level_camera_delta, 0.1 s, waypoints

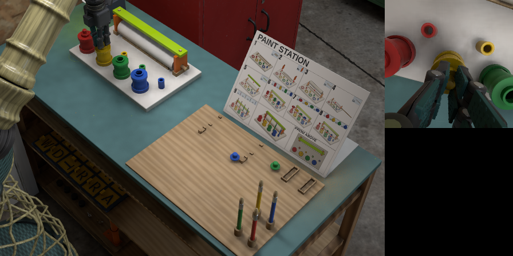R -324 1290 1615, 1 100 1, 70 0 -71, 11. Base. Camera 1407, 0 73 68, 100 0 0

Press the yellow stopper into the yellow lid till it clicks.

R500498500499500502489 B500500500
